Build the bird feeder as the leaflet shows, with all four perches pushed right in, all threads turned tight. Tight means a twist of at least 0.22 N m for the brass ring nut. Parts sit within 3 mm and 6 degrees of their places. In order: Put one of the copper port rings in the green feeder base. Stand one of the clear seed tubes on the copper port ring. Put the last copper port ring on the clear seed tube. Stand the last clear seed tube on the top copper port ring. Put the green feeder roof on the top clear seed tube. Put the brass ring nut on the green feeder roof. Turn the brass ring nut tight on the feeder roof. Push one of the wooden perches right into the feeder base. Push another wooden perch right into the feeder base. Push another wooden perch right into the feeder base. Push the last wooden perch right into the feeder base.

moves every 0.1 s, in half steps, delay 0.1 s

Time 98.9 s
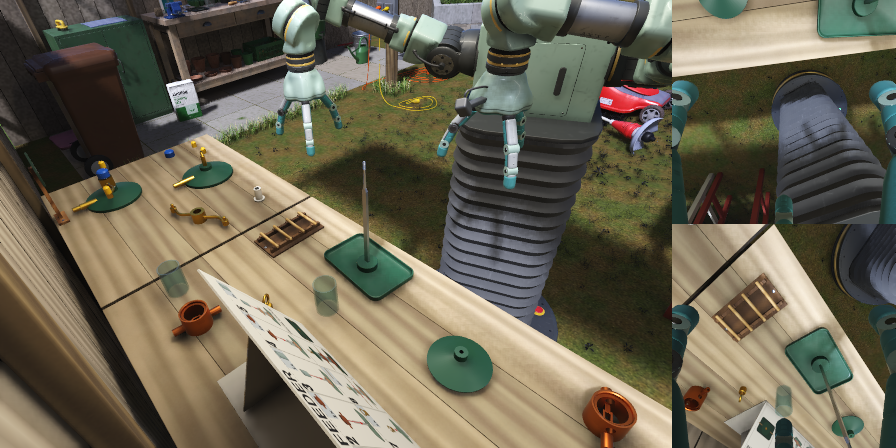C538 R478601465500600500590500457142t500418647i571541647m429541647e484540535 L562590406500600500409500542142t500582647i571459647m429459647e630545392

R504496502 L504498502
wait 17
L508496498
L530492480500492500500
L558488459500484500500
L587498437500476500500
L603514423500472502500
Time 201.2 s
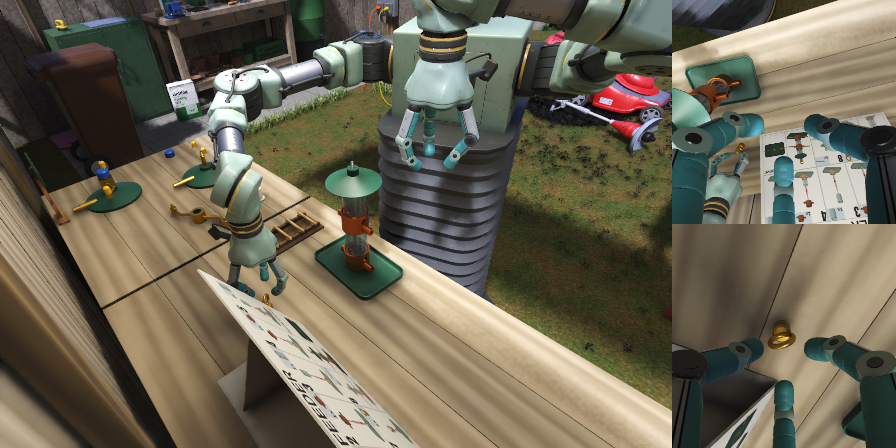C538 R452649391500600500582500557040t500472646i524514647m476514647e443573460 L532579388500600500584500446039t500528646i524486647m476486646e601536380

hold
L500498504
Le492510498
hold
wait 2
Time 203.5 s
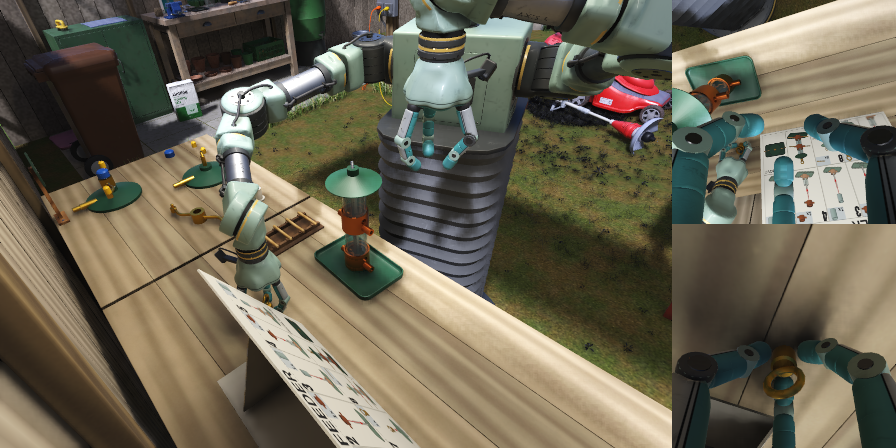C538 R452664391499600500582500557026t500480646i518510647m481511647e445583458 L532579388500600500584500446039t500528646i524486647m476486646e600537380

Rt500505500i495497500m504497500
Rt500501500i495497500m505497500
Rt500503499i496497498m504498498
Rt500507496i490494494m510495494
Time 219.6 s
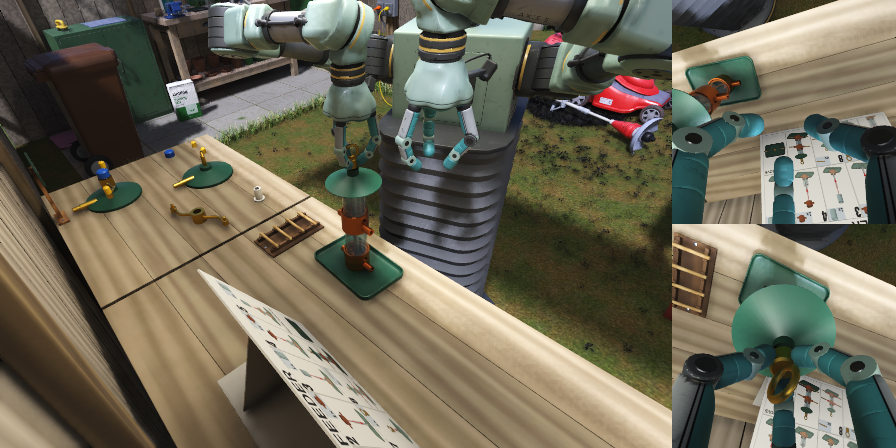C538 R502596422500600500553500415016t500484646i513508646m486508646e447543465 L532579388500600500584500446039t500528646i524486647m476486646e600537380

Ri489495494
hold
Rt500505498i494498498m505494497
Rt500501500i500500501m501500500
Rt500499500i501501500m499501500
Rt500497500i502501500m497501500
Rt500496499i503502499m496501499
R502498502m497501500
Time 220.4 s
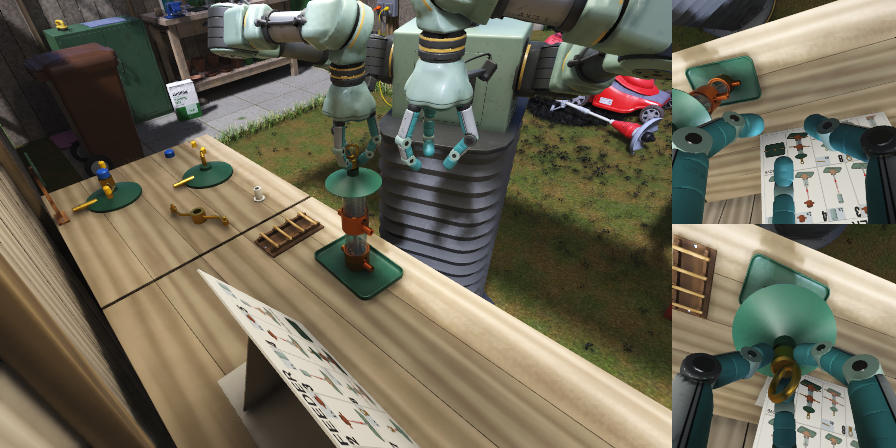C538 R501596422500600500553500415021t500481646i516509646m484510646e446543465 L532579388500600500584500446039t500528646i524486647m476486646e600537380

hold
Rt500499500i502501500
R502496502500476500500t500499501i502501501
R502498502500434500500m499501500
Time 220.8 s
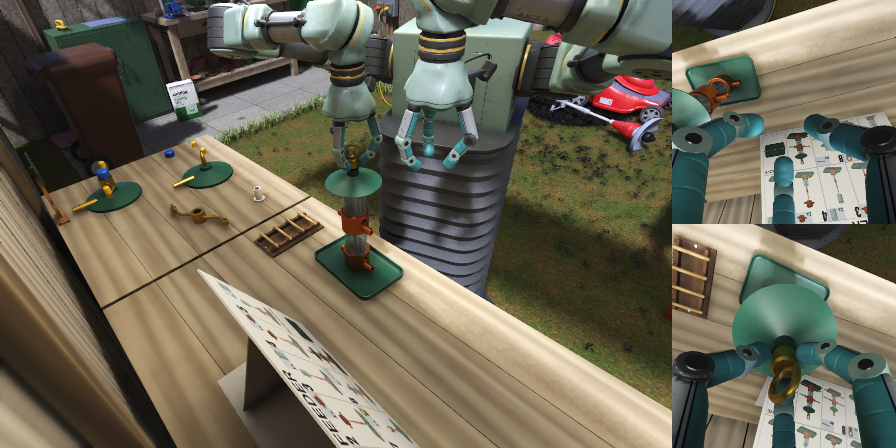C538 R501596422500600500553500415026t500478646i518511646m481511646e446543465 L532579388500600500584500446039t500528646i524486647m476486646e600537380

R502498502500396500500
R502498502500374500500i501500500
R502496502500366500500
R502496502500364500500
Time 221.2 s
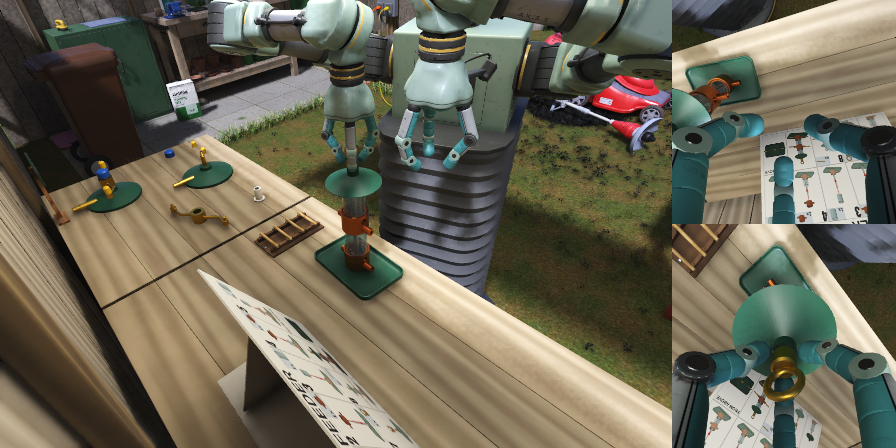C538 R501596422500600500591500458029t500478647i519511646m481511646e447542465 L532579388500600500584500446039t500528646i524486647m476486646e600537380

R502498502500364500500
R502498502500364500500
R502498502500364500500
R502498502500364500500
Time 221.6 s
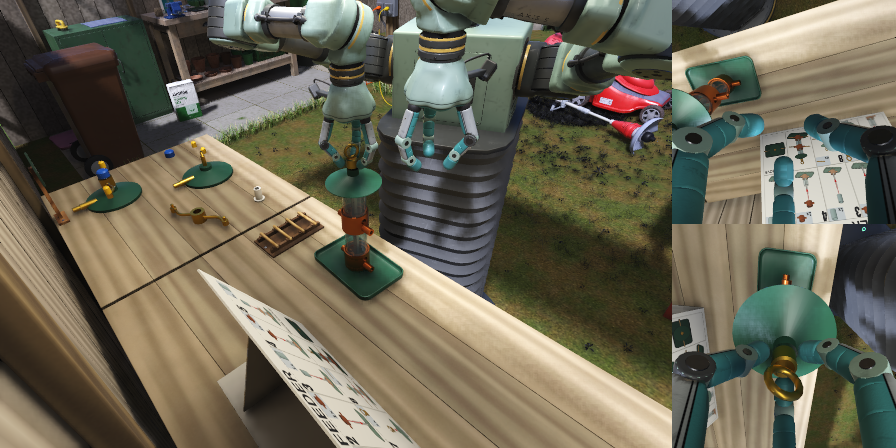C538 R501596422500600500594500535029t500478647i520511646m481511646e447539466 L532579388500600500584500446039t500528646i524486647m476486646e600537380

R502498502500364500500
R502498502498364500500
R502498502498364500500
R502498502500364500500
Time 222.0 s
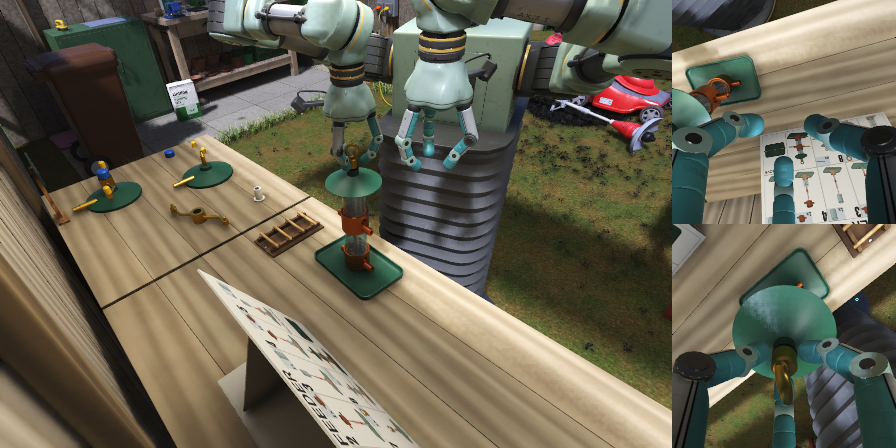C538 R501596422500600500541500591029t500478647i520511646m481511646e448537467 L532579388500600500584500446039t500528646i524486647m476486646e600537380

R502496502500364500500
R502496502500364500500
R502498502500362500500
R502498502500362500500
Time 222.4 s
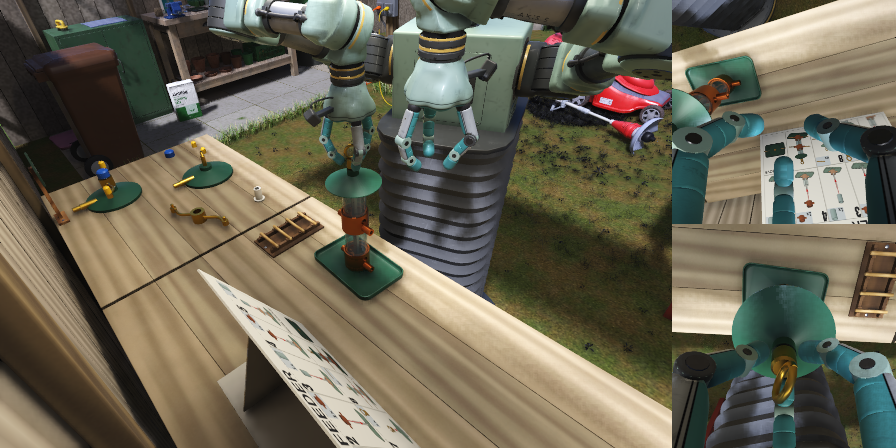C538 R501596422500600500464500593029t500478647i520511646m481511646e448536467 L532579388500600500584500446039t500528646i524486647m476486646e600537380

R502498502500364500500
R502498502500364500500
R502498502500364500500
R502498502500364500500
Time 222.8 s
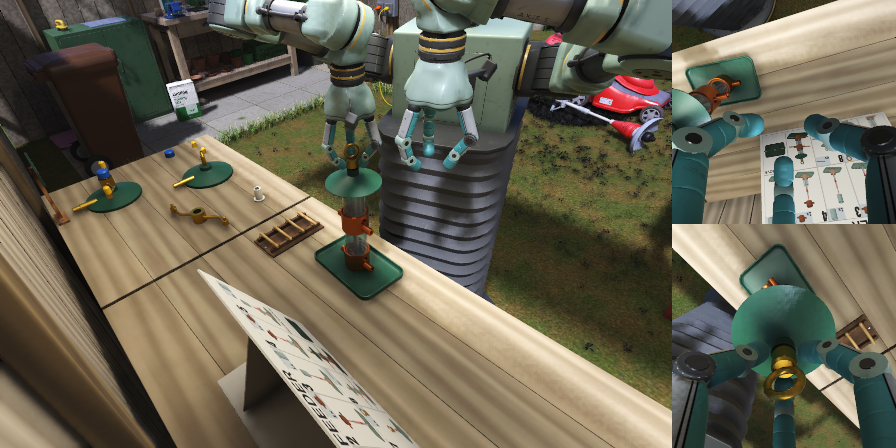C538 R501596422500600500408500539029t500478647i520511646m481511646e449534468 L532579388500600500584500446039t500528646i524486647m476486646e600537380

R502496502500364500500
R502496502500364500500e504488504
R502498502500364500500
R502498502500364500500
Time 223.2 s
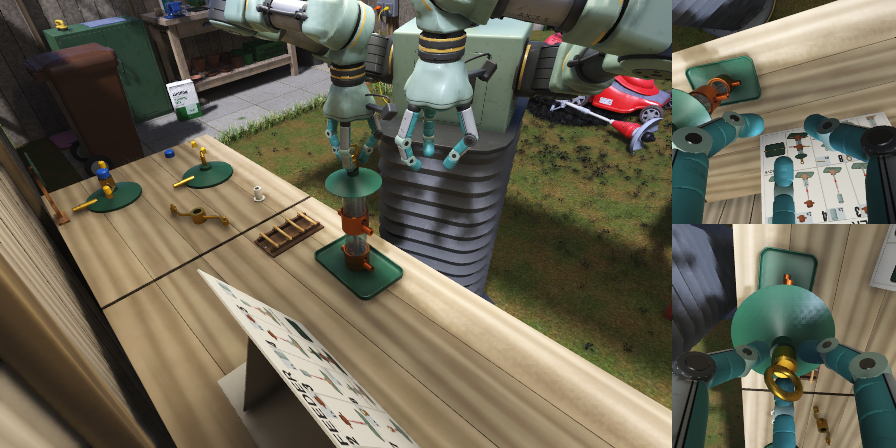C538 R501595422500600500407500462029t500478647i520511646m481511646e449533468 L532579388500600500584500446039t500528646i524486647m476486646e600537380

R502498502500364500500
R502498502500364500500
R502498502500364500500
R502498502500362500500
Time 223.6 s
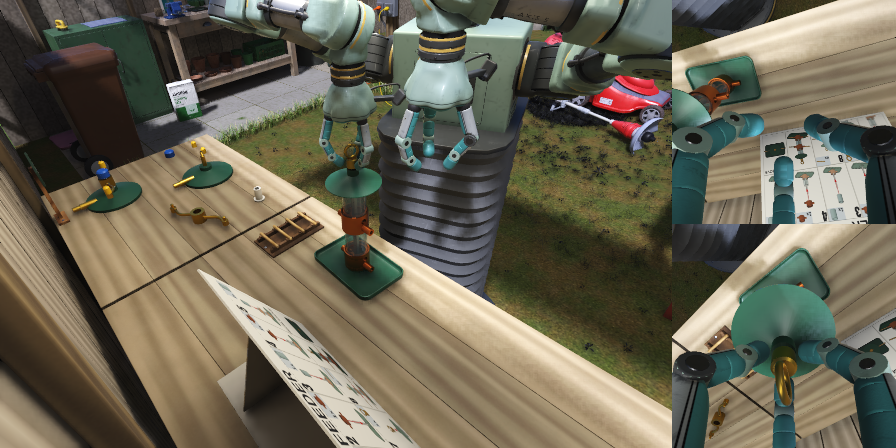C538 R501596422500600500462500408029t500478647i520511646m481511646e450531469 L532579388500600500584500446039t500528646i524486647m476486646e600537380

R502498502500386500500
R500498502500428500500
hold
hold
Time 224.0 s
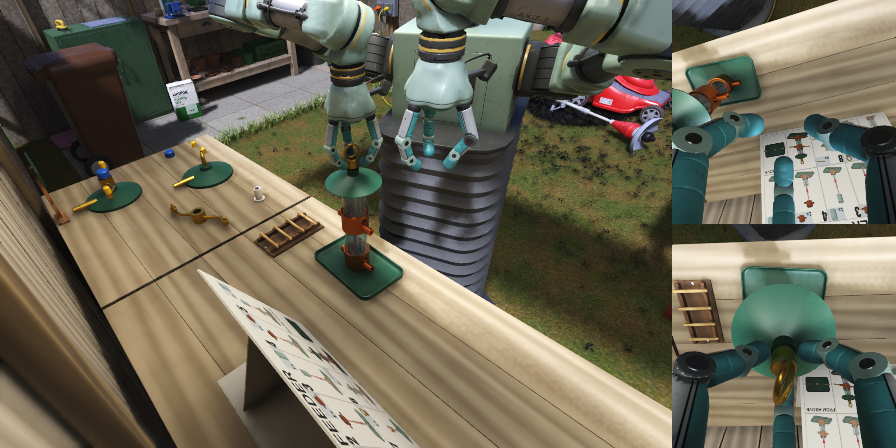C538 R501596422500600500520500402029t500478647i520511646m481511646e450531469 L532579388500600500584500446039t500528646i524486647m476486646e600537380

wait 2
R504496504
Rt500504500i497498500m503498500
Rt500505500i496498500m504498500
Rt500505500i496498500m504498500
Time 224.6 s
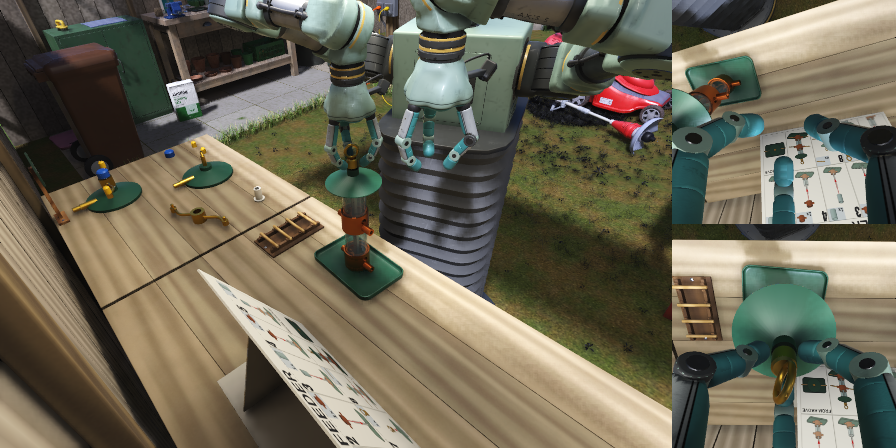C538 R501596422500600500522500402027t500479647i519511646m481511646e450531469 L532579388500600500584500446039t500528646i524486647m476486646e600537380

Rt500505500i496498500m504498500
Rt500505500i496498500m504497500
Rt500500499i498499500m499500500
Rt500504497i495497497m505497497
Rt500508496i490494494m511494494
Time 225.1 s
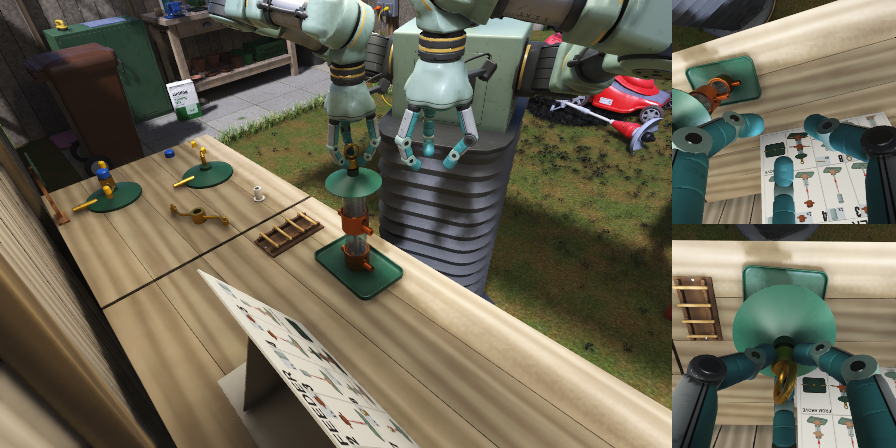C538 R501595422500600500522500402019t500483647i515509647m484510647e450531469 L532579388500600500584500446039t500528646i524486647m476486646e600537380

R502498502500508500500
R502496502500544500500m510494495
R502496502500586500500i491496496
R502498502500618500500
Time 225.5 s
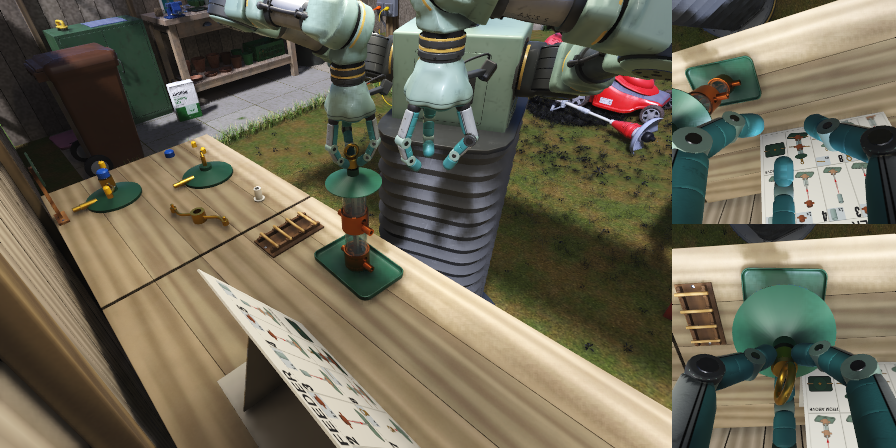C538 R501596422500600500509500400017t500484646i515507646m485509646e450531469 L532579388500600500584500446039t500528646i524486647m476486646e600537380

R502498502500632500500m509494496
R502498502500636500500
R502498502500636500500
R502498502500636500500e500504496
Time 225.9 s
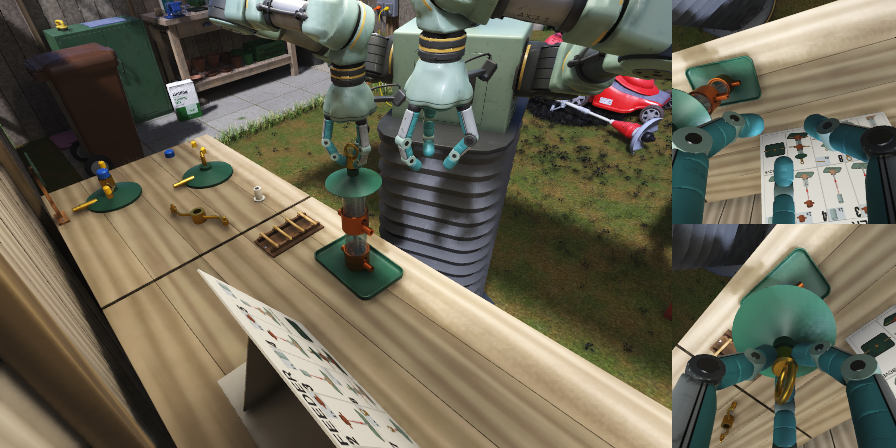C538 R502596422500600500439500421017t500485646i515508646m486509646e450532469 L532579388500600500584500446039t500528646i524486647m476486646e600537380

R502498502500636500500
R502498502500636500500
R502498502500636500500
R502498502500638500500i489497495m508493495
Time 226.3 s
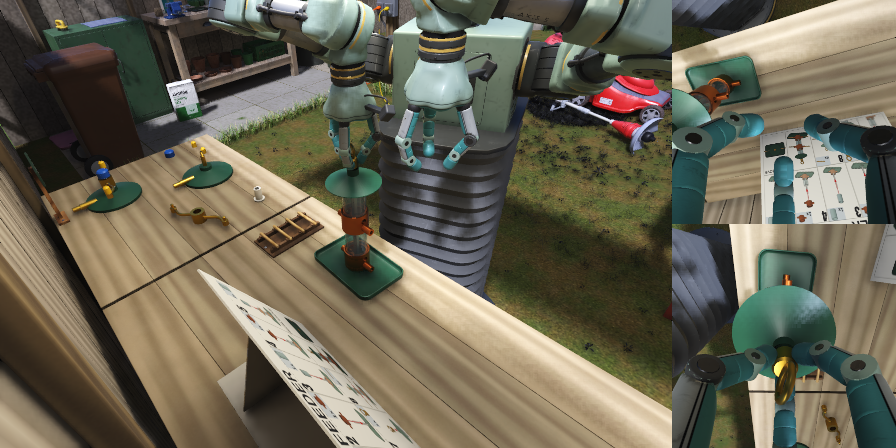C538 R502596422500600500401500488017t500485646i515508646m486509646e449533468 L532579388500600500584500446039t500528646i524486647m476486646e600537380

R502498504500638500500
R502498504500636500500
R502498504500636502500
R502498504500636502500t500508496i487495493m510492494
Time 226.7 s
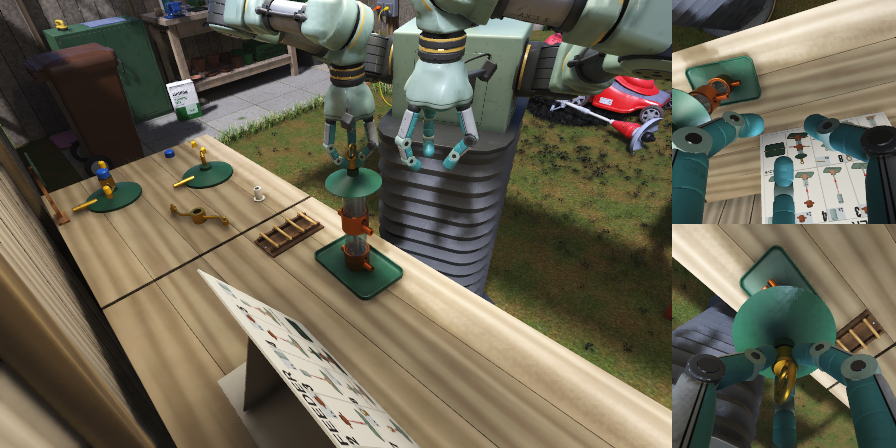C538 R501596422500600500422500562016t500485646i515508646m486509646e449534468 L532579388500600500584500446039t500528646i524486647m476486646e600537380

R502498504500636500500t500510496i486495493m511492494
R504498504500636500500t500510495m512492493e500506496
R504498504500636500500i486495493
R504498504500636500500
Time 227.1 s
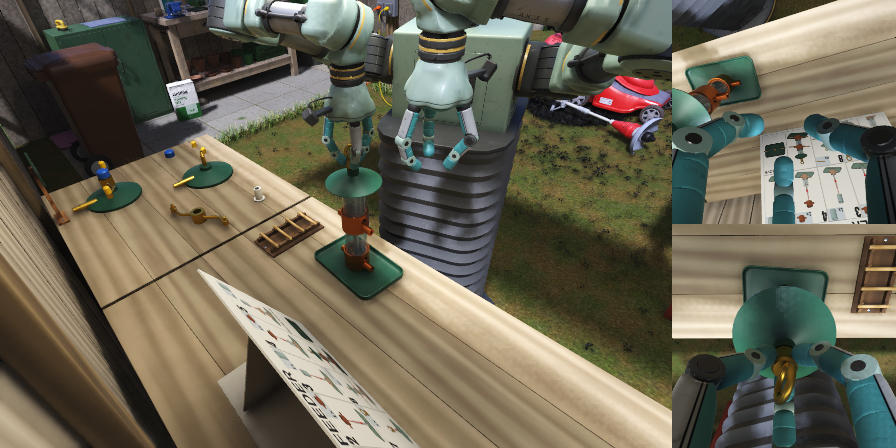C538 R501596422500600500489500599016t500485646i514508646m486508646e448536468 L532579388500600500584500446039t500528646i524486647m476486646e600537380

R502498504500636500500
R502498502500638500500
R502498502500638500500
R504498502500636500500
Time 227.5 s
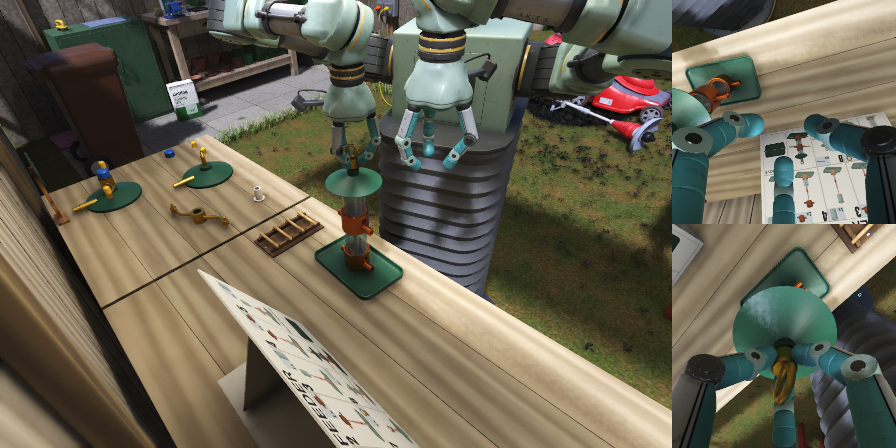C538 R501596422500600500563500577016t500485646i514508646m486508646e448537467 L532579388500600500584500446039t500528646i524486647m476486646e600537380

R504498502500636500500
R504498502500636500500
R504498502500636500500
R504498502500636500500
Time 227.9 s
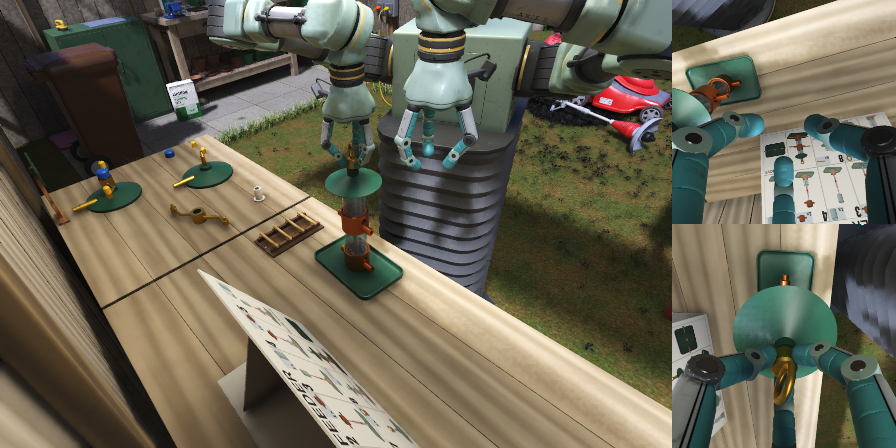C538 R501596422500600500600500509016t500485646i514508646m486508646e447539466 L532579388500600500584500446039t500528646i524486647m476486646e600537380

R504498502500636500500
R504498502500636500500
R504498502500630500500
R504498502500594500500
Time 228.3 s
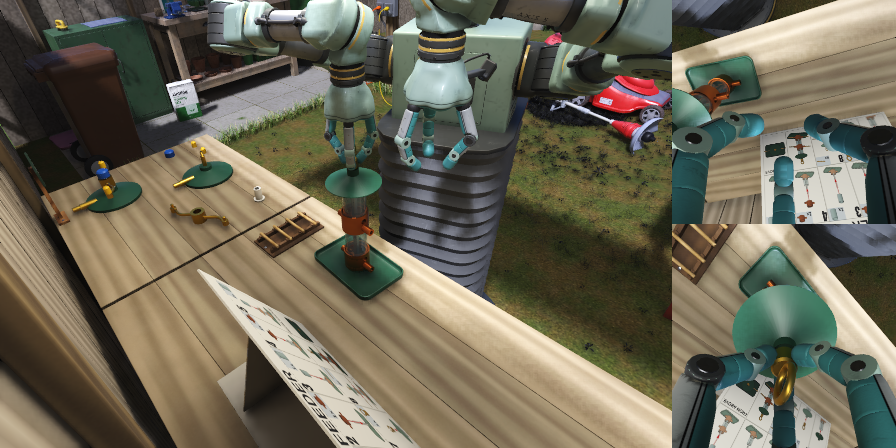C538 R501596422500600500577500436016t500485646i514508646m485508646e447542465 L532579388500600500584500446039t500528646i524486647m476486646e600537380

Rt500509496i488496494m511493494
Rt500507498i490497496m508494496
hold
Rt500507497
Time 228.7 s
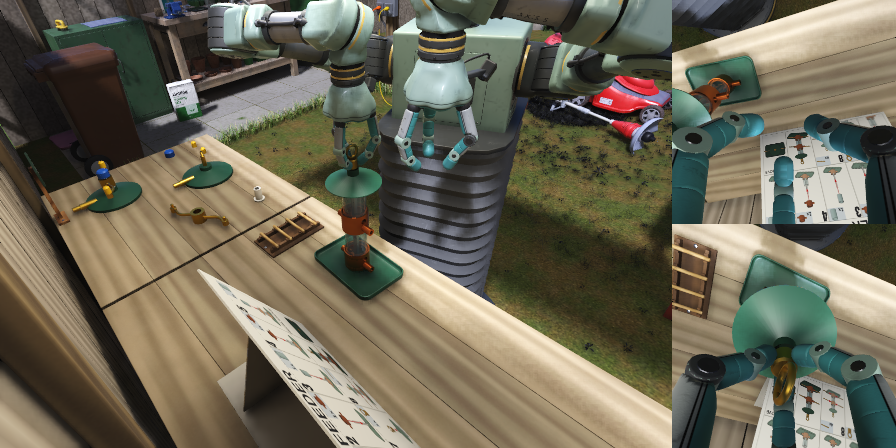C538 R501596422500600500553500415016t500485647i514508646m485508646e447543465 L532579388500600500584500446039t500528646i524486647m476486646e600537380

Rt500508496i489496495m511494495
R502498500t500504498i495498497m506497497
Rt500500501i500499500m501500500
Rt500498500i501501500m499501500
Rt500497500i502502500m497501500
Rt500497500i503502500m497502500
Rt500495500i504503500m496502500
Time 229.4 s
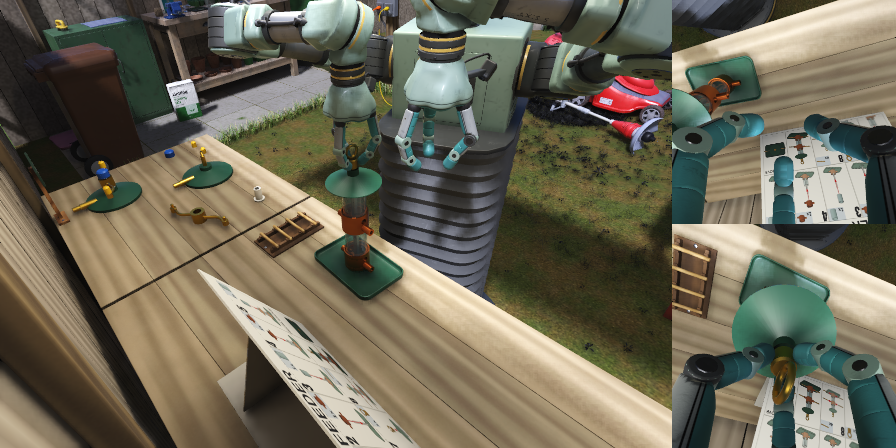C538 R501596422500600500553500415021t500482647i516509646m483509647e447543465 L532579388500600500584500446039t500528646i524486647m476486646e600537380

Ri503502500m498501500
Rm499501500
hold
hold
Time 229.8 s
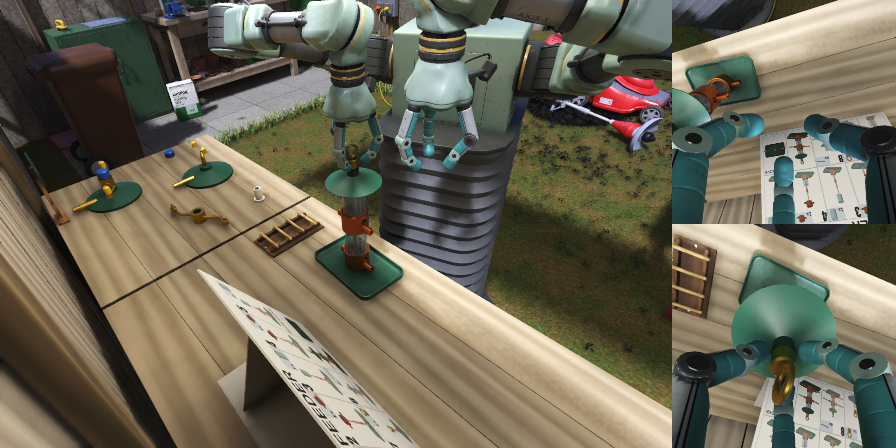C538 R501596422500600500553500415029t500477647i519511646m480511647e447543465 L532579388500600500584500446039t500528646i524486647m476486646e600537380

R502498502500478500500e502492502
R502498502500436500500
R502498502500396500500
R502496502500374500500
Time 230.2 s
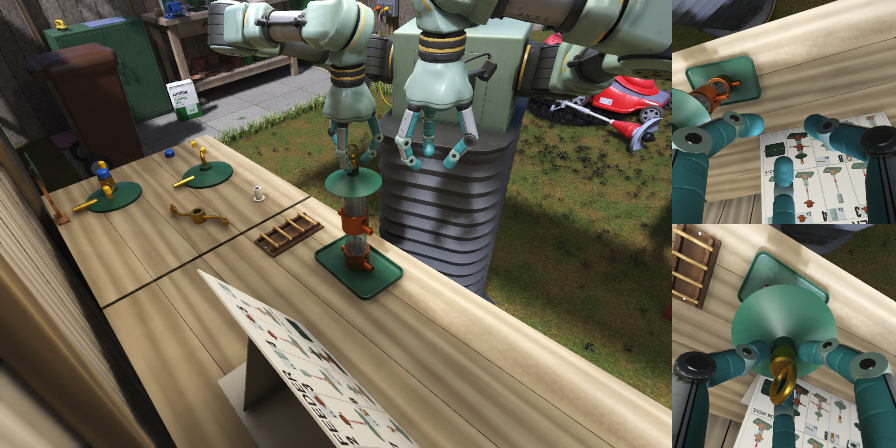C538 R501596422500600500569500428029t500477647i519511646m480511647e447542465 L532579388500600500584500446039t500528646i524486647m476486646e600537380

R502498502500366500500
R502498502500364500500
R502498502498364500500
R502498502500364500500
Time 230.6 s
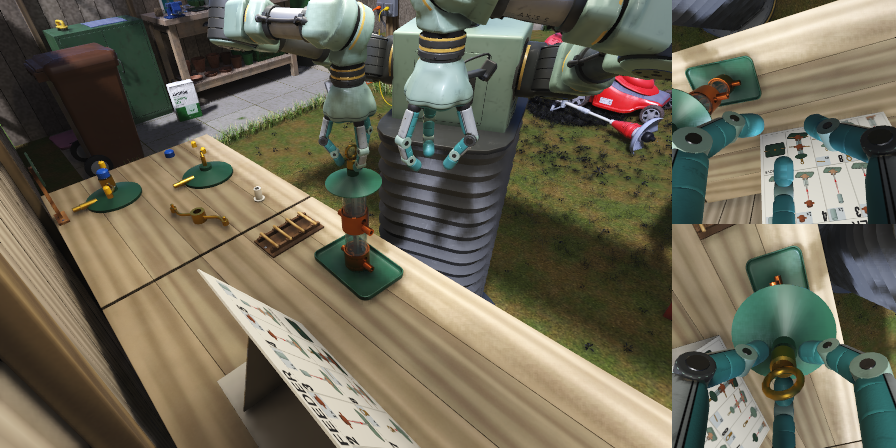C538 R502596422500600500600500497029t500477647i519511646m480511647e447540466 L532579388500600500584500446039t500528646i524486647m476486646e600537380

R502496504500364500500
R502496502500364500500
R502496502500364500500
R502498502500364500500
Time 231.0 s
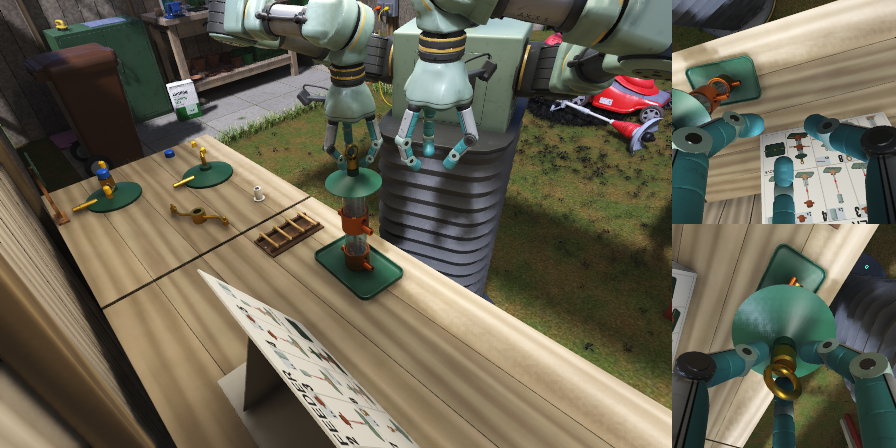C538 R502596422500600500573500569029t500477647i519511646m480511647e448538467 L532579388500600500584500446039t500528646i524486647m476486646e600537380

R502498502500364500500
R502498502500364500500
R502498502500364500500
R502498502500364500500
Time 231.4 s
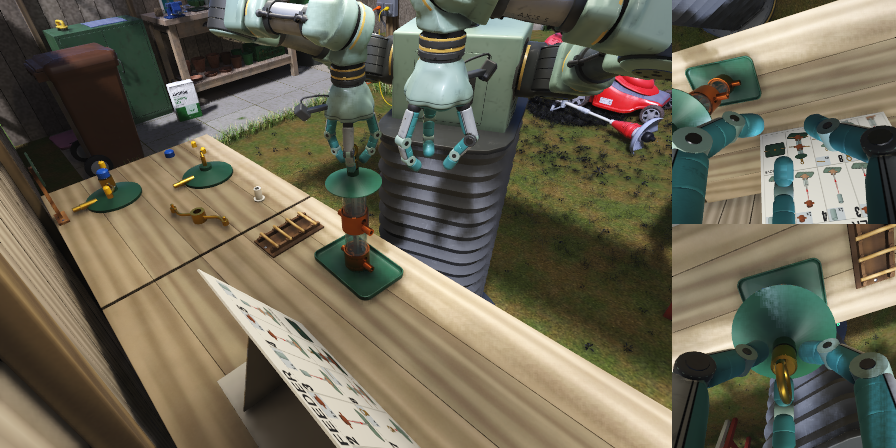C538 R502596422500600500502500600029t500477647i519511646m480511647e448536467 L532579388500600500584500446039t500528646i524486647m476486646e600537380

R502498502500364500500
R502498502500364500500
R502498502500362500500
R502498502500362500500
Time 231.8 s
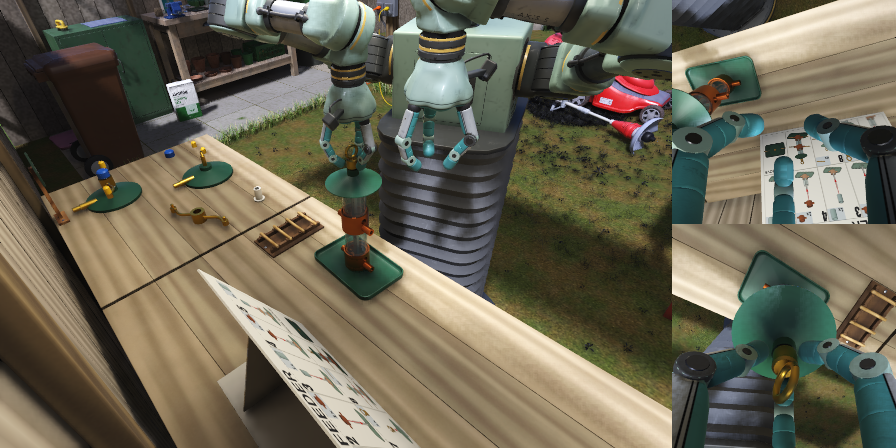C538 R502596422500600500431500572029t500477647i519511646m480511647e449534468 L532579388500600500584500446039t500528646i524486647m476486646e600537380

R502496502500364500500
R502496502500364500500
R502496502500364498500
R502498502500364498500
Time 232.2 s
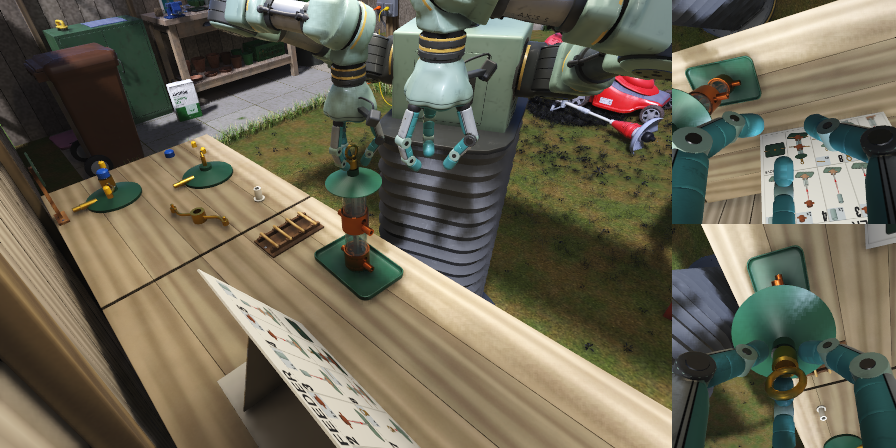C538 R502596422499600500400499501029t500477647i519511646m480511647e449533468 L532579388500600500584500446039t500528646i524486647m476486646e600537380

R500498502500364500500
R500498502500364500500
R502498502500364500500
R502498502500364500500
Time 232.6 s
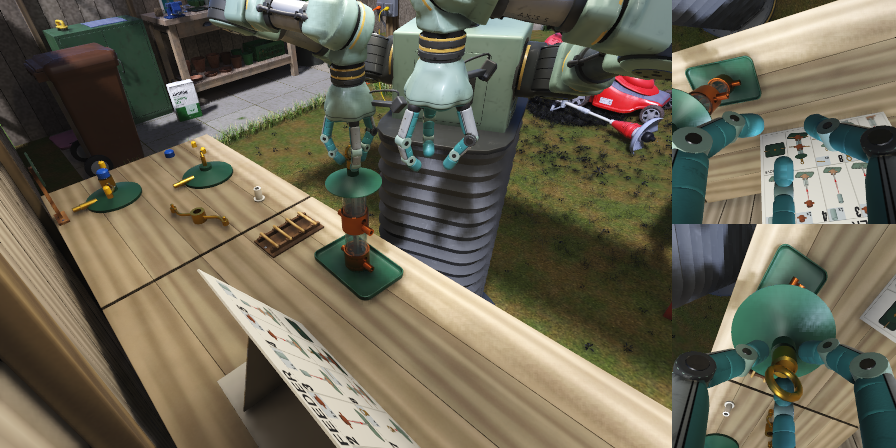C538 R501596422500600500429500429029t500477647i519511646m480511647e449533469 L532579388500600500584500446039t500528646i524486647m476486646e600537380

R502498502500364500500e506490500
R502498502500364500500
R502498502500388500500
R502498502500430500500
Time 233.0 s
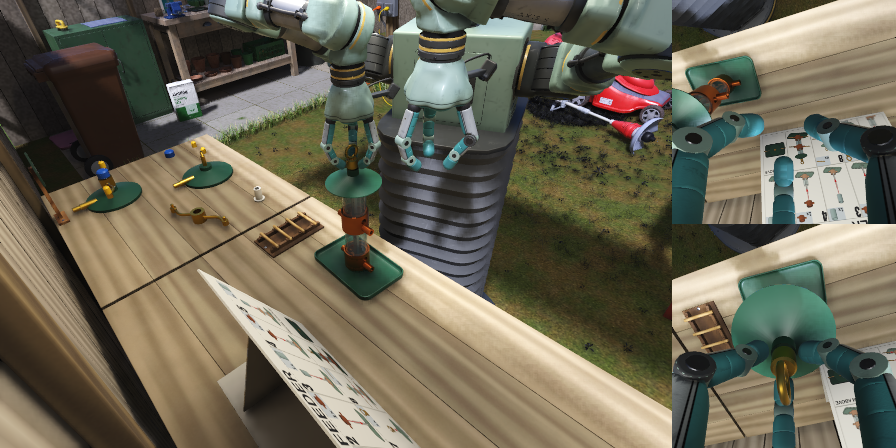C538 R501596422500600500500500400029t500477647i519511646m480511647e450531469 L532579388500600500584500446039t500528646i524486647m476486646e600537380

R502498502500468500500
hold
hold
hold
